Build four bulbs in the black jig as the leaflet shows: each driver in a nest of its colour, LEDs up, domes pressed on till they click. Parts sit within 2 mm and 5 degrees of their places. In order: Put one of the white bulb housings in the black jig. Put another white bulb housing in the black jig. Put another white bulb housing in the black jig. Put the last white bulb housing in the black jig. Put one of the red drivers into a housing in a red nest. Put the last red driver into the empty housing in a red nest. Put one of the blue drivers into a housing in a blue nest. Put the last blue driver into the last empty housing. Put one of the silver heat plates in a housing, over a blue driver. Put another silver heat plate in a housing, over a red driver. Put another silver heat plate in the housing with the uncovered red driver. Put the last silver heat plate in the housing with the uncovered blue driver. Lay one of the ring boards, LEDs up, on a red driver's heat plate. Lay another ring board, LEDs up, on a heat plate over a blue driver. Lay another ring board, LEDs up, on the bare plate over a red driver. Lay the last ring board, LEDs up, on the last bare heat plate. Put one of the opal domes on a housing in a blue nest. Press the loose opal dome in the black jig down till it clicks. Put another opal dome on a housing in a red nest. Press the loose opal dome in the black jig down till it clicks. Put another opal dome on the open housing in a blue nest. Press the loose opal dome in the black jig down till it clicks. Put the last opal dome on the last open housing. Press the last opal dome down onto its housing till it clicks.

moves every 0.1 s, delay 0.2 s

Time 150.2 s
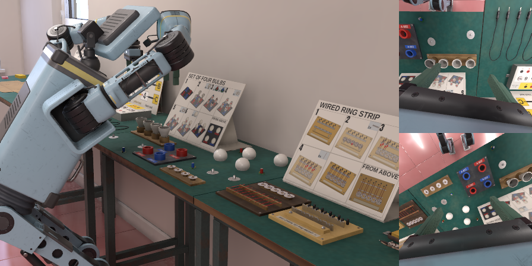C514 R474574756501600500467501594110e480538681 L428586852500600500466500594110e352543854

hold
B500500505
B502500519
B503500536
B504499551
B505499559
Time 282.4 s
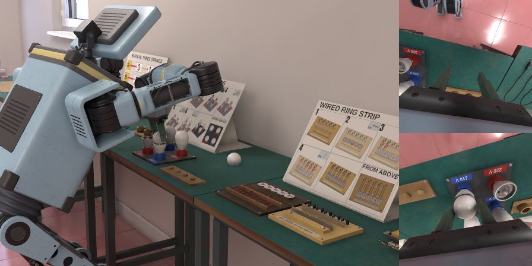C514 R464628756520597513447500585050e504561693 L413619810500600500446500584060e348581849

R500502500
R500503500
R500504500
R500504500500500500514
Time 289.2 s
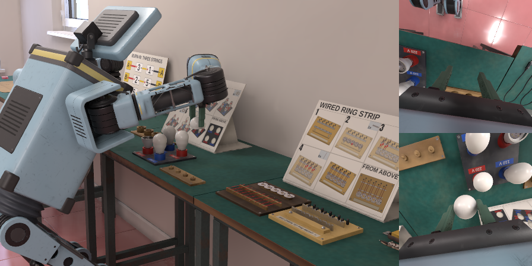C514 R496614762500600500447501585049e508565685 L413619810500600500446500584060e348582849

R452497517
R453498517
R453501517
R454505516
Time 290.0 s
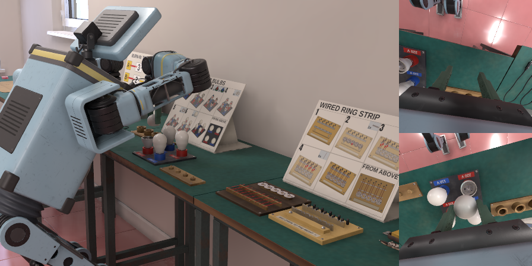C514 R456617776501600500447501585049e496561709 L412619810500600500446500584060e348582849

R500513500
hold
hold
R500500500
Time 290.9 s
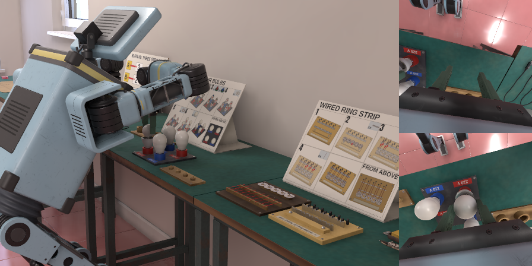C514 R452626777500600500446500584049e494565713 L413619810500600500446500584060e348582849

R500503500
hold
hold
hold
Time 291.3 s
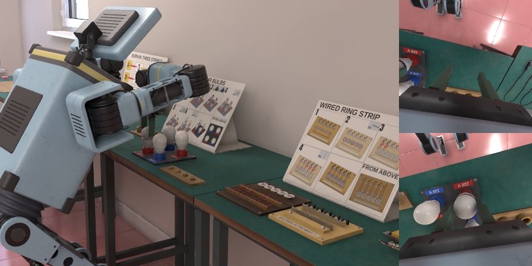C514 R451628776500600500446500584049e495566713 L413619810500600500446500584060e348582849

R500501500
R500503500
R500504500
R500503500500500500514
R500502500
hold
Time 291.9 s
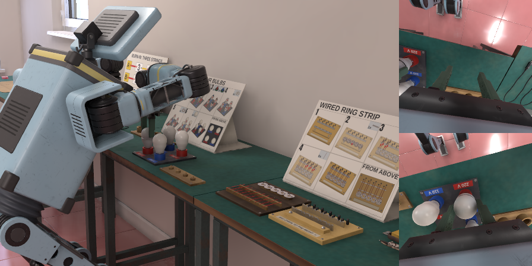C514 R451629776500600500446500584049e495567713 L413619810500600500446500584060e348582849

hold
R500497500
R500484500
R500472500
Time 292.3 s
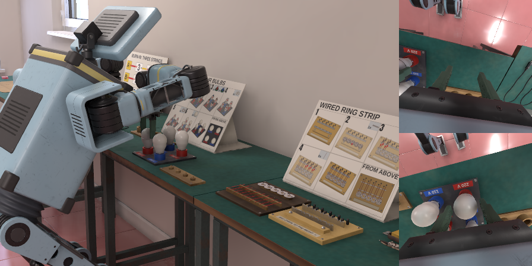C514 R451630776500600500446500584063e495567713 L413619810500600500446500584060e348582849

R500479500
R500493500
hold
R500500500500500500460
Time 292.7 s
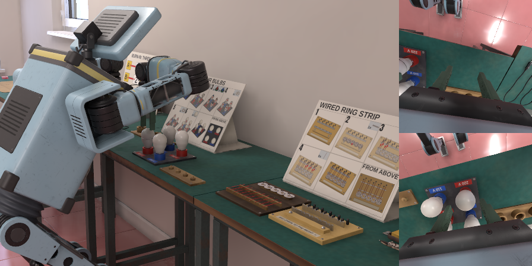C514 R451621776500600500447500585063e494563712 L412619810500600500446500584060e348582849

R500500500500500500460
R500500500500500500460
R500500500500500500470
hold
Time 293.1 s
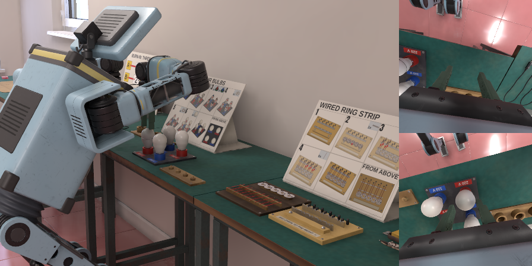C514 R451621776500600500447500585042e494563712 L412619810500600500446500584060e348582849

hold
R500501500
R500505500
R500510500
R500512500e500503501
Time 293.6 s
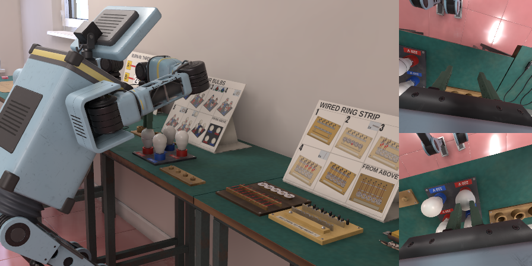C514 R451621776500600500447500585019e494563712 L413619810500600500446500584060e348582849

R500515500
R500515500
hold
hold
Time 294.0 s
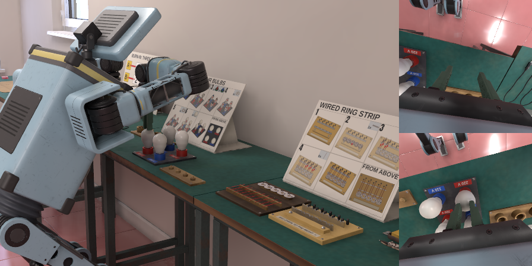C514 R451623776500600501447500585019e494563712 L412619810500600500446500584060e348582849

R500503499
R502490497
R509478487
R516471474500500500540
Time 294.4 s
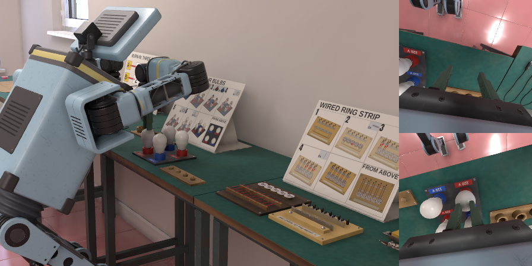C514 R451622776500600500447500584019e494563712 L412619810500600500446500584060e348582849

R522475465500500500540e518486462
R525481461500500500540e518488457
R526484460500500500538
R526485459
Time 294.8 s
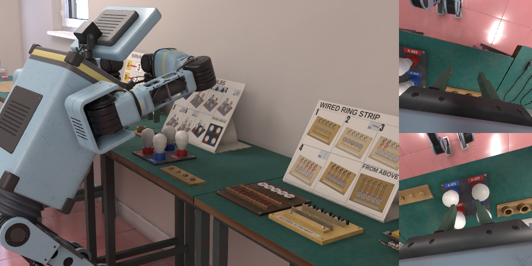C514 R459611764500600500447500585049e499558701 L413619810500600500446500584060e348582849

R527485459
R526486459
R526488460e507501453
R524491463e504502456
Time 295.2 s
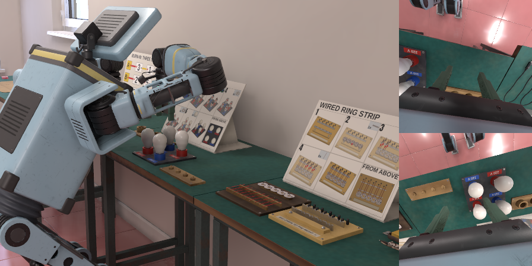C514 R470605746500600501447499585080e506557680 L413619810500600500446500584060e348582849

R518499472e502505468
R511506483
R505506493
hold
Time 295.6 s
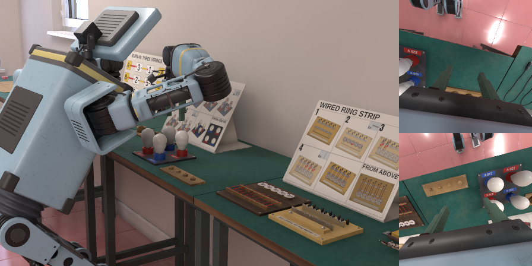C514 R479603731500600501447499585080e509559662 L413619810500600500446500584060e348582849

hold
hold
hold
hold
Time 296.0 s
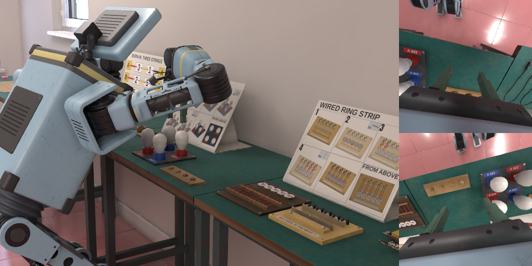C514 R480604730500600500447500585080e509560660 L413619810500600500446500584060e348582849

hold
hold
hold
hold
